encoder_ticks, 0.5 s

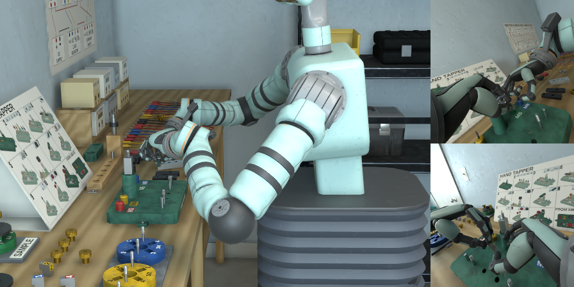R joints 37 50 -41 124 62 -47 90, 430 -29 108, -14 81 -57, 98 18 0, 18, tips 14 18 91, 14 60 92, 5 37 62. L joints 36 41 -42 131 40 -56 72, 422 -4 124, 16 -61 -77, -80 37 -47, 2, tips 13 -31 104, 20 -44 105, 5 -46 105. Torso joints 256. Base. Camera 153 1704 617, 7 -96 -26, -100 -7 -1
2472,2621,1579,3460,2759,1514,3068,18,14,18,91,14,60,92,5,37,62,2460,2510,1571,3534,2498,1408,2870,2,13,-31,104,20,-44,105,5,-46,105,256,0,0,2048

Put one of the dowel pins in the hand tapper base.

2524,2859,1627,3500,2995,1533,2948,18,14,18,91,14,61,92,5,37,62,2468,2513,1568,3535,2508,1394,2874,1,13,-37,102,19,-43,105,6,-43,104,256,0,0,2048
